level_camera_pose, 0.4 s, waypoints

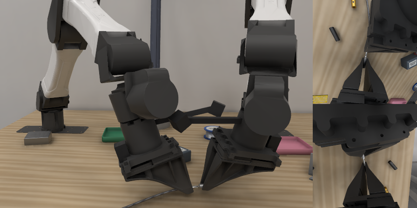R 55 248 478, 33 94 -6, 14 -11 -98, 4. L 87 242 481, -24 96 15, -15 -19 97, 9. Camera 1119, 0 21 98, 100 0 0
R514562369533594494514489402004 L522561370476596515485481597009

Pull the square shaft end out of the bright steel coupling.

R513562369534594493514488402003 L521560370476596515485481597004
